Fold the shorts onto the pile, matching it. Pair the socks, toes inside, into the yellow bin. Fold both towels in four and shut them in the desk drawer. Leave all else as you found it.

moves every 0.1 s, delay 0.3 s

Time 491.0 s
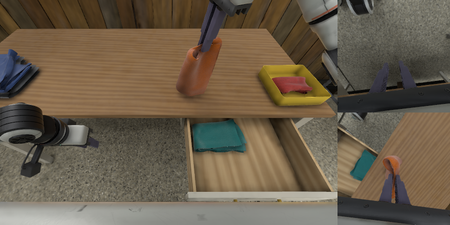C555 R530563350489599513453484587008e584538300 L434627301500597525400500499031e370544247 E500555

R508501471497484500500e524488489
R509501470497484500500e523488488
R508502470497485499500e521488488
R508501471497485499500e520485487
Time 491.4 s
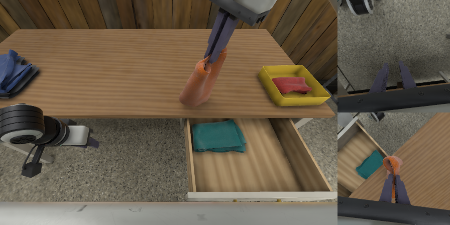C555 R533564339488599508437487576008e595534296 L434628300500597525400500499031e371544247 E500555

R508502471497485500497e521485485
R508503470498485501500e522487483
R508505470499486502500e521496484
R508508470499486503500e519503485
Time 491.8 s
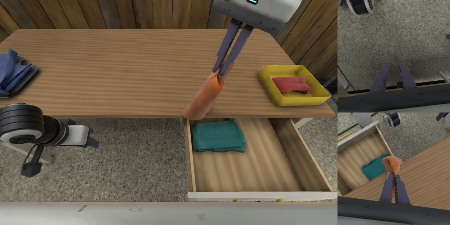C555 R538565324488599501419490558008e605528291 L434627300500597525400500499031e370544247 E500555

R508512471499486502500e518508486
R507513471499487502500
R506514472499487502500
R506516473499486502500
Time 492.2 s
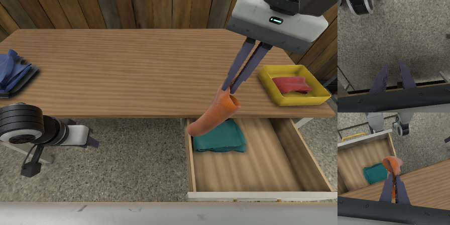C555 R541568311485599497409487539008e615525284 L434627300500597525400500499031e370544247 E500555

R505518475499486503500
R503520477499488504500
R502522480500490504500
R501525482501492504500
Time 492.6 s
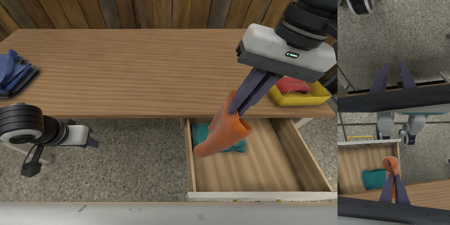C555 R544574300483598494404485522008e622530278 L434627301500597525400500499031e370544247 E500555

R501527485501494505500
R500528487500495505500
R500525490500495504500
R500519494500496503500
